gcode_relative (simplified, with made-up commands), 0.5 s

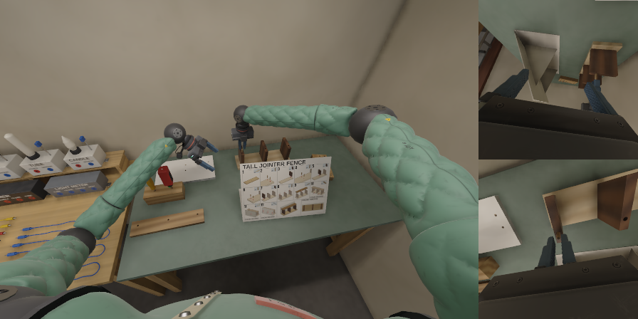R 870 39 170, 0 0 -100, 25 -97 0, 13. L 713 166 230, 1 -70 -71, 100 1 0, 110. Base. Camera 146 8 860, 67 4 -74, 7 -100 0

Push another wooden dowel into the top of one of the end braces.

T1 G91 G1 X0.3 Y-0.3 Z0.3 A0.0 B0.0 C0.0 S0.3
T2 G91 G1 X0.6 Y0.2 Z-0.4
